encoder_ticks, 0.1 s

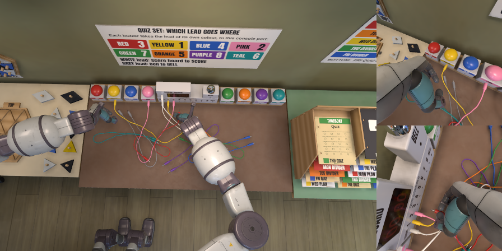R joints 89 62 -86 93 75 -54 139, 779 -351 65, 40 69 -60, 1 -66 -75, 0, tips 25 44 133, 28 69 136, 9 56 79. L joints 96 30 -87 99 57 -81 129, 747 -28 125, -2 -51 -86, -60 -68 41, 11, tips 24 -36 133, 26 -80 136, 8 -55 92. Torso joints 492. Base. Camera 469 -406 1236, 22 0 -98, 3 -100 1
3056,2754,1072,3107,2900,1437,3635,0,25,44,133,28,69,136,9,56,79,3138,2384,1060,3170,2691,1131,3518,11,24,-36,133,26,-80,136,8,-55,92,492,0,0,2048

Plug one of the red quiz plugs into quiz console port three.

3047,2725,1082,3048,2939,1465,3608,0,26,53,129,29,60,131,9,56,79,3140,2385,1061,3171,2692,1129,3518,11,24,-37,133,26,-80,136,8,-55,92,491,0,0,2048
